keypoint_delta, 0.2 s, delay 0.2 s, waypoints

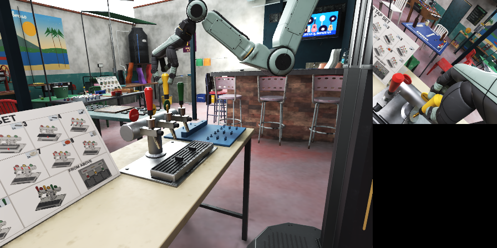R -81 44 838, -1 100 0, -94 -1 35, 17, tips 20 37 148, 31 71 150, 8 75 150, -14 51 68. Base. Camera 1149, -1 25 97, 100 4 0

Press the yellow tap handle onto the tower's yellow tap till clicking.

R500510500486500504513501494t502514496i499493497m500492496r500500500 B500500500
